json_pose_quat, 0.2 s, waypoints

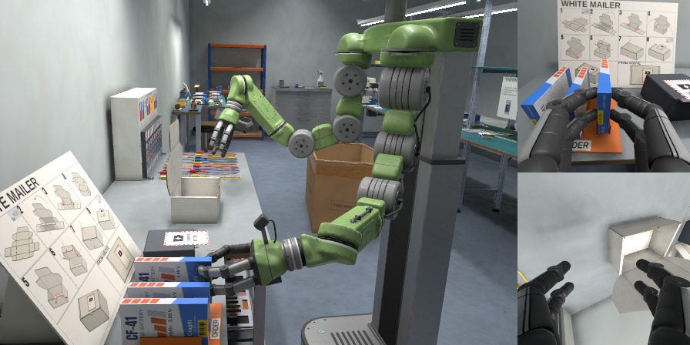R 544 -232 164, 37 34 -86, 12 90 41, 95, tips 18 -56 147, 18 55 147, -18 56 147, -18 -56 147. L 614 538 88, 97 -10 -24, -10 -99 0, 12, tips 19 14 146, 18 -14 146, -18 -14 146, -18 14 147. Base. Camera 639 1260 478, -16 -95 -26, -99 16 3
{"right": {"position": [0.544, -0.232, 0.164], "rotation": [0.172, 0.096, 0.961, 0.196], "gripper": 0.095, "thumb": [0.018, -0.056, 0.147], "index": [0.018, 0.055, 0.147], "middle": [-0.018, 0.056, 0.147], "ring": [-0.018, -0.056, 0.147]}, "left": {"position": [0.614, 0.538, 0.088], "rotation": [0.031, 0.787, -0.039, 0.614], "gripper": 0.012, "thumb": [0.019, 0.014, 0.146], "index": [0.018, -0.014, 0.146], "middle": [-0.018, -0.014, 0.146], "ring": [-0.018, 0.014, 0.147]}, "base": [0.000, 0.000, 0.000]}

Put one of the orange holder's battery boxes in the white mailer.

{"right": {"position": [0.544, -0.233, 0.164], "rotation": [0.172, 0.096, 0.960, 0.197], "gripper": 0.096, "index": [0.018, 0.056, 0.147]}, "left": {"position": [0.607, 0.534, 0.132], "rotation": [0.034, 0.786, -0.043, 0.615], "gripper": 0.000, "thumb": [0.019, 0.001, 0.140], "index": [0.018, 0.006, 0.137], "middle": [-0.018, 0.006, 0.137], "ring": [-0.018, -0.007, 0.137]}}
